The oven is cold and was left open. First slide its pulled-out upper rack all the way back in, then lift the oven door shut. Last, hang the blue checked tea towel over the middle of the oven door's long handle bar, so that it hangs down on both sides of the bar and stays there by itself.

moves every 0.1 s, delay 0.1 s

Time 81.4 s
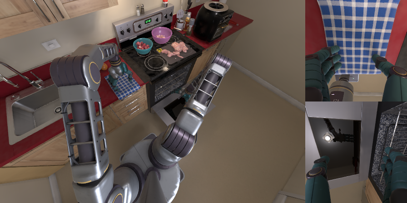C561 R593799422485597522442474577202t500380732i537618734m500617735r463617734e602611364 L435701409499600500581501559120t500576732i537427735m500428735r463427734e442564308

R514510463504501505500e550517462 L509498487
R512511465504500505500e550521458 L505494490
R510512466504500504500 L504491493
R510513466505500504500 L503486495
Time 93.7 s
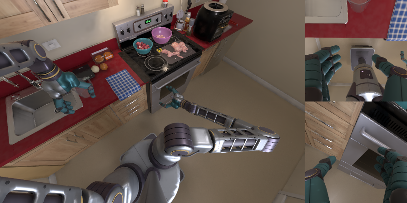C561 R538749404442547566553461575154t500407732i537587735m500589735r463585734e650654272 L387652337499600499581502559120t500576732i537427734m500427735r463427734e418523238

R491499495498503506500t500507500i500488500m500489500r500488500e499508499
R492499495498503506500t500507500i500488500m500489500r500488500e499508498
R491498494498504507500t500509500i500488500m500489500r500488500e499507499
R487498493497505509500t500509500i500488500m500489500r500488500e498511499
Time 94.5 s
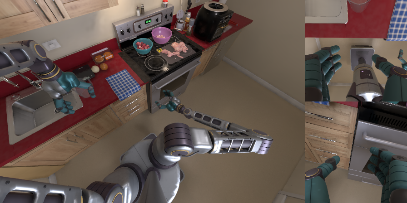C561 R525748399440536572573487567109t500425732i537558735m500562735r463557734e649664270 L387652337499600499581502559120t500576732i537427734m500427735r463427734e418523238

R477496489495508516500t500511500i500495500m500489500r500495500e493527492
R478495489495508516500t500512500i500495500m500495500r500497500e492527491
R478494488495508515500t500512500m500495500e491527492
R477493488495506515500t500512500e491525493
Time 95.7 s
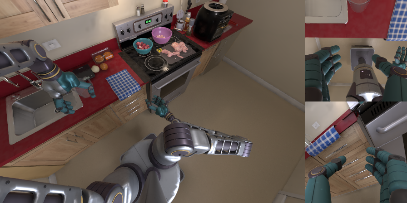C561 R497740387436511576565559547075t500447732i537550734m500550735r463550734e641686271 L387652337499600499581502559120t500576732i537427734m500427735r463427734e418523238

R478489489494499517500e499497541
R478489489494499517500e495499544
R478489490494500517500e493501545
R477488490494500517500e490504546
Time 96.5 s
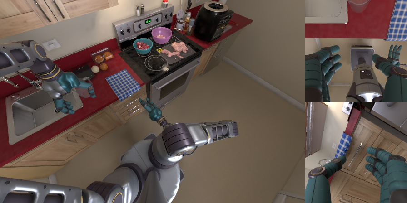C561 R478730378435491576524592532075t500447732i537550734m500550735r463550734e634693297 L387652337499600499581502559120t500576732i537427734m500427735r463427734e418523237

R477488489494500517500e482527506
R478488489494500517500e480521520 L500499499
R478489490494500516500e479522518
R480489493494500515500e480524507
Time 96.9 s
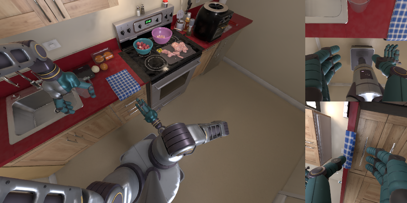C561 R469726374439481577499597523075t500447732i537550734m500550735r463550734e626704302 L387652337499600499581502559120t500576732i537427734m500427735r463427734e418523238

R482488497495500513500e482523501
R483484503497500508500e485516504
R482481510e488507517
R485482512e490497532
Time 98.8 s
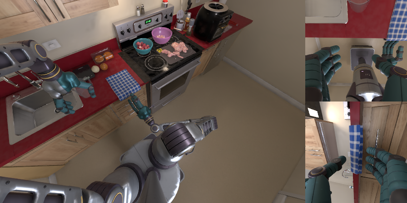C561 R457715381441477578486597518075t500447732i537550734m500550735r463550734e616710315 L387652337499600499581502559120t500576732i537427734m500427735r463427734e418523238

R489492515
R493491509500500500500
R499489499
R505487492
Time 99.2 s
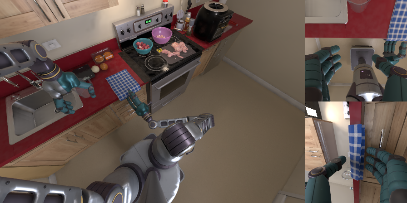C561 R452712388441477577486597518075t500447732i537550734m500550735r463550734e612711320 L387652337499600499581502559120t500576732i537427734m500427735r463427734e418523237

R508485489
R506483490
R504484493
R502486496
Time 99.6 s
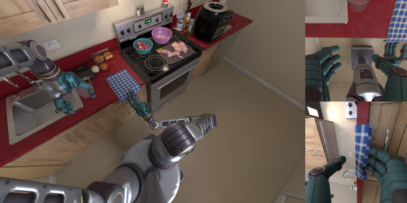C561 R455706384441478577486598517075t500447732i537550734m500550735r463550734e616708318 L387652337499600499581502559120t500576732i537427734m500427735r463427734e418523238

R501491498
hold
hold
R500498498t500501500m500499500
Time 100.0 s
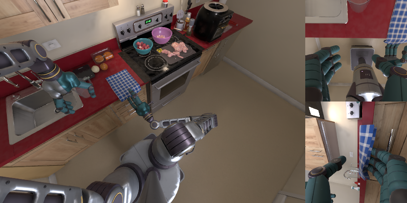C561 R455703384441478577486597518075t500447732i537550734m500550735r463550734e616707318 L387652337499600499581502559120t500576732i537427734m500427735r463427734e418523237

Rt500503500i500498500m500498500r500499500
Rt500502500r500498500
Rt500502500i500499500r500499500
Rt500505499i500497500m500497500r500497500
Rt500501500i500499500m500499500r500500501
Rt500503500i500498500m500498500r500498500
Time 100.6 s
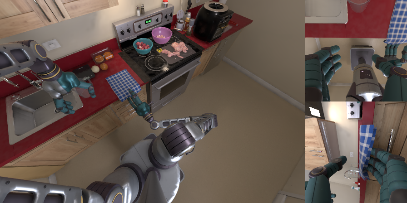C561 R455703384441477577486597518067t500451732i537547734m500547735r463548735e616707318 L387652337499600499581502559120t500576732i537427734m500427735r463427734e418523237

Ri500498500m500498500r500498500
R500499499t500501500i500499500m500499500r500499500
Rt500505500i500497500m500497500r500497500
Rt500503500i500496500m500496500r500495500
R499498499t500499500i500501500m500499500r500499500
Rt500502500i500498500m500498500r500498500
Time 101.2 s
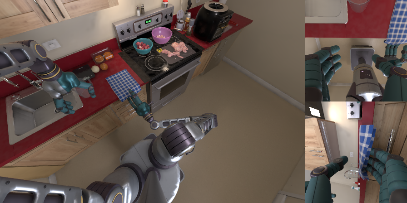C561 R455703384441477577486597518061t500454732i537544734m500543735r463544735e616707318 L387652337499600499581502559120t500576732i537427734m500427735r463427734e418523237

Rt500501500i500498500r500498500
R500499499t500503500i500498500r500498500
Rt500501500i500499500m500498500r500498500
Rm500499500r500499500
Rt500503500i500498500m500498500r500498500
Rt500501500m500498500r500498500
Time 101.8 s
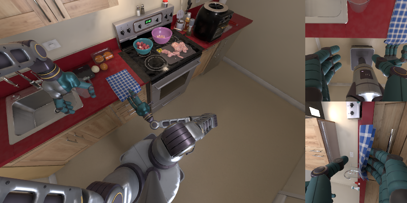C561 R455704384441477577486597518056t500457731i537542734m500540734r463541734e616707318 L387652337499600499581502559120t500576732i537427734m500427735r463427734e418523237

Rt500501500i500499500m500499500r500499500
Rt500504500i500498500m500497500r500497500
Ri500496500m500496500r500496500
R499498500r500496500
Rt500501500i500499500m500499500r500499500
Rt500504500i500499500m500498500r500498500
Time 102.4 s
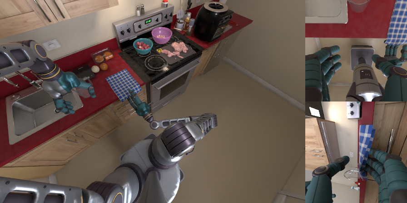C561 R455704384441477577486597518048t500461731i537538734m500537734r463538734e616707319 L387652337499600499581502559120t500576732i537427734m500427735r463427734e418523237

R500499498t500503500i500496500m500497500r500496500
Rt500501500i500499500m500499500r500499500
R500499499t500501500i500499500m500499500r500499500
hold
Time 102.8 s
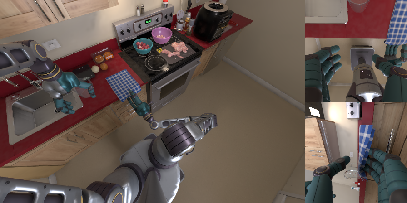C561 R455704384441477577486597518044t500463731i537536734m500535734r463536734e616707319 L387652337499600499581502559120t500576732i537427734m500427735r463427734e418523237

Rt500503500i500498500m500498500r500498500
R499498499i500496500m500496500r500496500
Rr500496500
Rt500499500i500501500m500501500r500501500
Rt500503500i500499500m500499500r500499500
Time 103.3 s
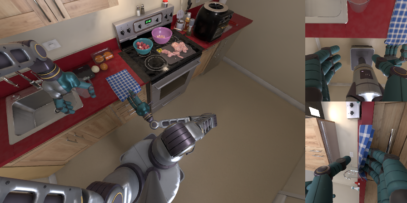C561 R455704384441477577486597518039t500466731i537534734m500533734r463533734e616708319 L387652337499600499581502559120t500576732i537427734m500427735r463427734e418523237

Rt500501500i500499500r500499500
Ri500499500
Rt500504499i500497499m500497499r500497499
Rt500501500i500499500m500498500r500498500
R500499499t500502500i500496500m500497500r500497500
R500499500t500501501i500497501
Rt500499500i500501500m500501500r500501500e499503497
Rt500503500i500500499m500499500r500499500
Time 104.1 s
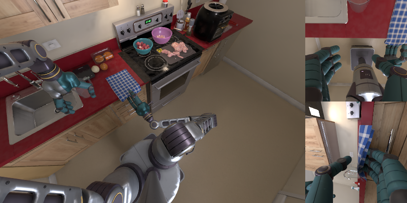C561 R455704384441477577486597518032t500469731i537530734m500529734r463529734e616708318 L387652337499600499581502559120t500576732i537427734m500427735r463427734e418523237

Rt500501500i500499500m500500501r500500501
Rt500504499i500497500m500498500r500498500
Rt500506498i500496500m500497499r500496499
Rt500502501i500497501m500497500r500496500
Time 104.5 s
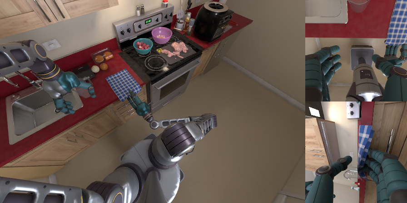C561 R455704384441477577486597518030t500470731i537529734m500528735r463529735e616708318 L387652337499600499581502559120t500576732i537427734m500427735r463427734e418523237

Rt500499501i500501500m500499500r500499500
Rt500501500i500499500m500498500r500498500
Rt500499500m500499500r500499500
R499499499t500502500i500498500m500498500r500497500
Rt500502501i500496500m500497500r500497500
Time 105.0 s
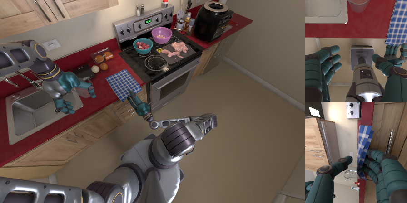C561 R455704384441477577486597518025t500472731i537527734m500526734r463526734e616708318 L387652337499600499581502559120t500576732i537427734m500427735r463427734e418523237

Rt500500501i500500501m500500501r500499500
Rt500503499i500498499m500498499r500498499
R500498499t500504500i500496500m500496500r500497500
Rt500502500i500499500m500499500r500499500
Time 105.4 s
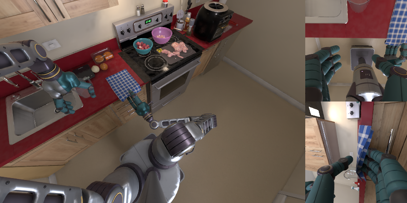C561 R455704385441477577486597518020t500475731i537524734m500523734r463523734e616708318 L387652337499600499581502559120t500576732i537427734m500427735r463427734e418523237

Rt500503499i500498500m500499500r500499500
R499499499t500501500i500497500m500498500r500498500
Rt500502500i500499500m500499500r500499500
R500498499t500500501i500499500m500499500
Rt500501500i500499500
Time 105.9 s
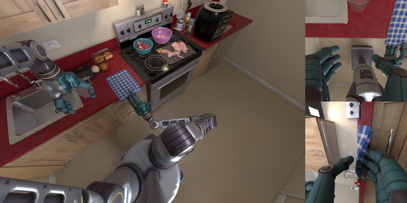C561 R454704385441477577486597518016t500477732i537522734m500521734r463521734e615708318 L387652337499600499581502559120t500576732i537427734m500427735r463427734e418523237

Rt500503499i500497500m500498500r500498500
Rt500503500i500496500m500497500r500496500
R499499499t500502500i500499500m500499500r500499500
Rt500500501i500498500m500499500r500499500
Rt500501500m500499500r500499500
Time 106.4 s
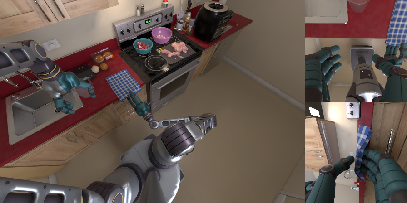C561 R454704385441477577486597518011t500480731i537519734m500519734r463519734e615708318 L387652337499600499581502559120t500576732i537427734m500427735r463427734e418523237

Rt500504498i500497499m500497499r500497499
R500498499t500504500i500496500m500496500r500496500
Ri500495500m500496500r500496500
Rm500497501
Rt500503501i500495500m500496500r500496500
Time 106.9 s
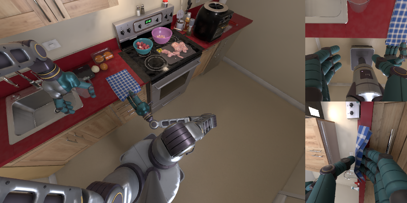C561 R454704385441477577486597518005t500483731i537515735m500515734r463515734e615708318 L387652337499600499581502559120t500576732i537427734m500427735r463427734e418523237

Rt500504500i500495500m500495500r500496500
Rt500505500i500495500m500494500r500496500
Rt500506500i500495500m500493499r500495500
Rt500501499i500495500m500497499r500495500
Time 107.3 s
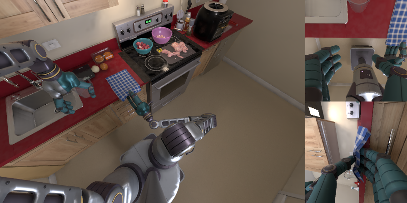C561 R454704385441477577486597518002t500484733i537510735m500514736r463512734e615708318 L387652337499600499581502559120t500576732i537427734m500427735r463427734e418523237

Rt500501499i500495500r500495500
Rt500504498i500499499m500495498r500500499
Rt500508497i500499499m500493498r500499499
Rt500512496i500498498m500492497r500498498
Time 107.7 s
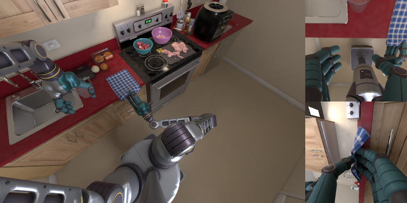C561 R454704385441477577486597518002t500484733i537507734m500514736r463508734e615708318 L387652337499600499581502559120t500576732i537427734m500427735r463427734e418523237

Rt500513495i500497498m500491496
Rr500497499
hold
R500497499
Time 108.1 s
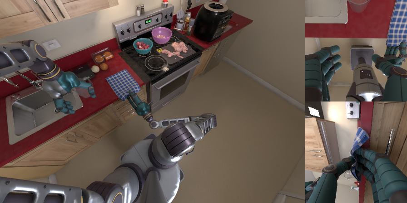C561 R454704385441477577486597518001t500486732i537505733m500515736r463506733e615708318 L387652337499600499581502559120t500576732i537427734m500427735r463427734e418523237

hold
R500496499m500489497
hold
hold
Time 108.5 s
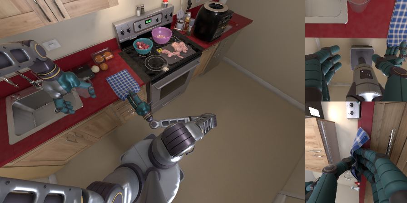C561 R454704385441477577486597518001t500486732i537505733m500516736r463506733e615708318 L387652337499600499581502559120t500576732i537427734m500427735r463427734e418523237

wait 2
R499492499502500501500
R497485501503500502500
R495477504503500502500
R493471507504501503500
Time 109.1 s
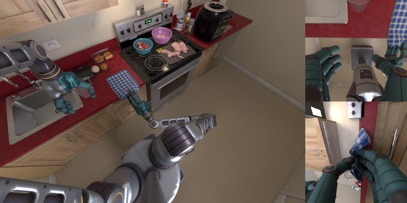C561 R454700386441474577484597520001t500486732i537505733m500516737r463506733e614708320 L387652337499600499581502559120t500576732i537427734m500427735r463427734e418523237

R490466511
R487465515502500502500
R485463518502500502500
R484463520
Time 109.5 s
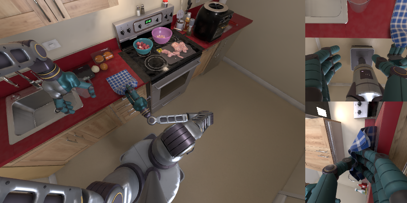C561 R449686392442470576482595524001t500487732i537505733m500516737r463506733e609708328 L387652337499600499581502559120t500576732i537427734m500427735r463427734e418523237

R483462520502501501500
R484461520502501501500
R486460518502500501500
R488459517502500501500
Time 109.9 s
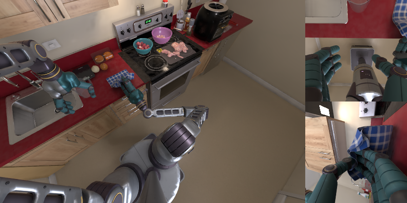C561 R442670401443467576480594527001t500487732i537505733m500516737r463506733e601705340 L387652337499600499581502559120t500576732i537427734m500427735r463427734e418523237

R490458515501501501500
R491456514
R493454513
R496454512
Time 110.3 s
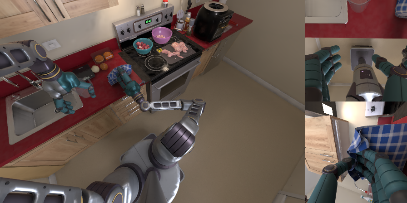C561 R438652409444466575480594527001t500487732i537505733m500516737r463506733e595697352 L387652336499600499581502559120t500576732i537427734m500427735r463427734e418523237

R506457513
R519463515
R535475515501501500500
R547487515e547481472
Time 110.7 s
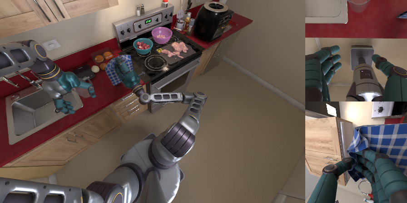C561 R443636415444466576480594527001t500487732i537505733m500516737r463506733e603685355 L387652336499600499581502559120t500576732i537427734m500427735r463427734e418523237

R553494515501501501500e552486460
R554497514e549489454
R554497514e545492450
R553497514e540495449
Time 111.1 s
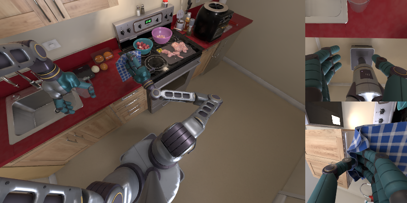C561 R465635421444467576480594527001t500487732i537505733m500516737r463506733e624678335 L387652336499600499581502559120t500576732i537427734m500427735r463427734e418523237

R553497514e533499448
R553498513e528503447
R554499513e522509447
R553500512e515516448
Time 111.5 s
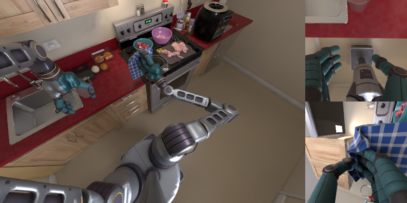C561 R488635428444467576481594527001t500487732i537505733m500516737r463506733e637677312 L387652337499600499581502559120t500576732i537427734m500427735r463427734e418524237

R553502511501501501500e509522449
R553503510e502528451
R553505510501502501500
R553505509501503501500
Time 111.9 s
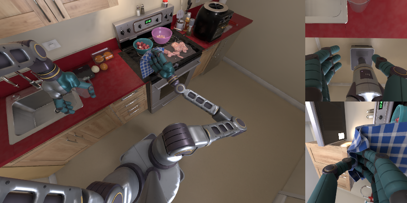C561 R511636433444466576481594527001t500487732i537505733m500516737r463506733e639686290 L387652337499600499581502559120t500576732i537427734m500427735r463427734e418523237

R552506508501503501500
R552507507501503501500
R552508507500503501500
R552508507500503501500
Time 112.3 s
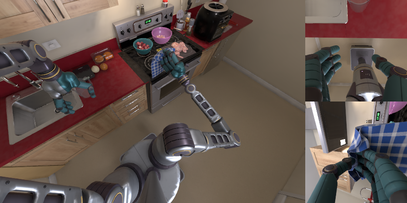C561 R534640436446466577481594528001t500487732i537505733m500516737r463506733e631703275 L387652337499600499581502559120t500576732i537427734m500427735r463427734e418523237

R552508508501503501500e470540486
R551509509501503501500e471536492
R548512511501503501500e482521496
R545512513501503501500e494507499
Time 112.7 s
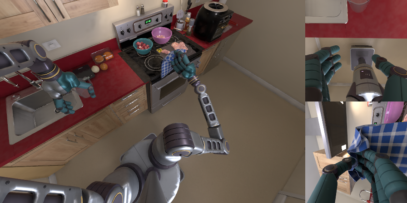C561 R557645440449467579482594528001t500487732i537505733m500516737r463506733e621716270 L387652337499600499581502559120t500576732i537427734m500427735r463427734e418523237

R540512514501503501500e499501501
R534513516500504501500e500500504
R530515518500504501500e500500506
R529516519500504500500e502498508
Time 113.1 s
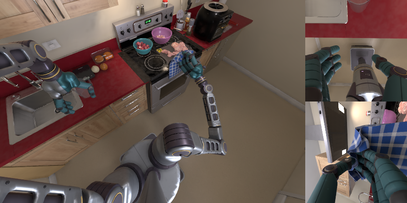C561 R572651446451466580482594529001t500487732i537505733m500516737r463506733e621716271 L387652337499600499581502559120t500576732i537427734m500427735r463427734e417523237

R528517520500504500500e501498510
R526517521500504500500e501499511
R520516521500504500500e500499513
R515514521499504501500
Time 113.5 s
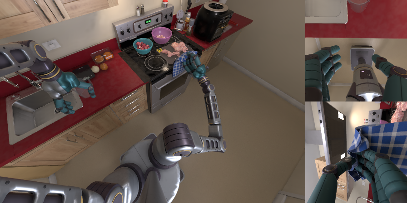C561 R586660456454465582484594531001t500487732i537505733m500516737r463506733e621715277 L387652337499600499581502559120t500576732i537427734m500427735r463427734e417523237

R506510519e499499515
R499507518499502500500e502496514
R493504517e500497515
R491502516
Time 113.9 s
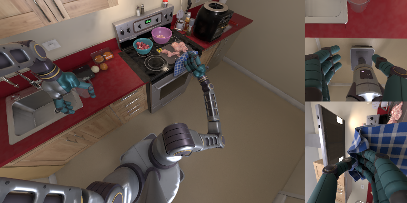C561 R589665465456465583484594531001t500487732i537505733m500516737r463506733e621715284 L387652336499600499581502559120t500576732i537427734m500427735r463427734e417523237

R491501514
R494500511
R496499505
hold
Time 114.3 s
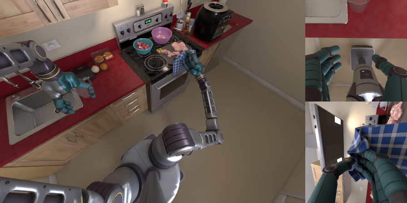C561 R586667471457465583484594531001t500487732i537505733m500516737r463506733e620715289 L387652336499600499581502559120t500576732i537427734m500427735r463427734e417523237

hold
hold
hold
hold
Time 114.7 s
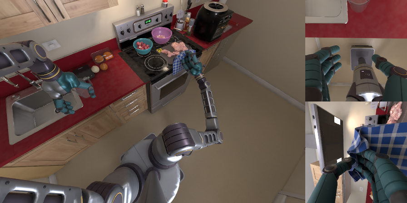C561 R586667471457466584484594530001t500487732i537505733m500516737r463506733e620715289 L387652336499600499581502559120t500576732i537427734m500427735r463427734e417523237

hold
R501496498
hold
hold
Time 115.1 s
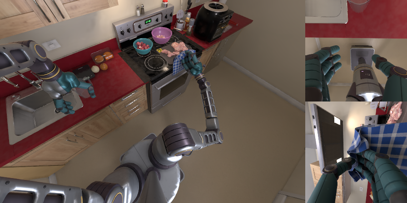C561 R586667471457466584484594530001t500487732i537505733m500516737r463506733e620715289 L387652336499600499581502559120t500576732i537427734m500427735r463427734e417523237

hold
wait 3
R499503498
R500510498e497504500
R500515498e497504499
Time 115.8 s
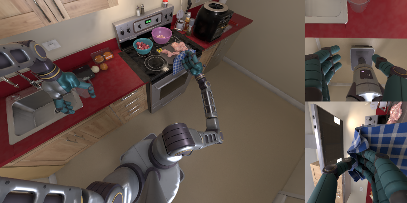C561 R586668471457466584484594530001t500487732i537505733m500516737r463506733e620716288 L387652336499600499581502559120t500576732i537427734m500427735r463427734e418523237

R500516498e498503499
R500517498e499501499
R501518498e500500499
R501518497e500500498
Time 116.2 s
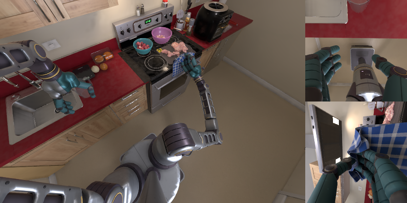C561 R586676471457465584484594531001t500487732i537505733m500516737r463506733e619716287 L387652336499600499581502559120t500576732i537427734m500427735r463427734e417523237

R501520496e501500498
R503524495e502499497
R504528493e503497496
R505530492500499499500e506493497
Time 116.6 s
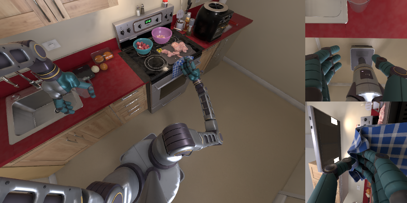C561 R587687469457465584484594531001t500487732i537505733m500516737r463506733e619716285 L387652336499600499581502559120t500576732i537427734m500427735r463427734e418523237

R505530493499498499500e510489500
R505530494498496499500e514483504
R505529493498495498500e517478507
R509526489497495497500e521472505
